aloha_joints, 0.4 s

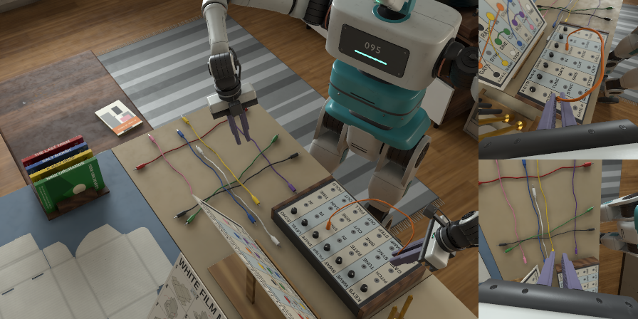R joints 113 45 -115 95 -63 77 -12, 465 -204 214, -9 19 -98, -81 55 18, 17. L joints 67 69 -75 87 110 -70 -67, 489 324 120, 10 -50 -86, -98 -21 1, 11. Torso joints 382. Base. Camera 1320 452 1325, -53 -41 -75, -62 79 0
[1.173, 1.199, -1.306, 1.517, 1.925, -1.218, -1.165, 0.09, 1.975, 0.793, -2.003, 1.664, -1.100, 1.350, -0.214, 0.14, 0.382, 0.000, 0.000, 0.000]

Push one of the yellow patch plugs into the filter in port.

[1.141, 1.191, -1.312, 1.507, 1.917, -1.182, -1.183, 0.00, 1.885, 0.838, -2.102, 1.785, -1.383, 1.230, -0.267, 0.14, 0.382, 0.000, 0.000, 0.000]
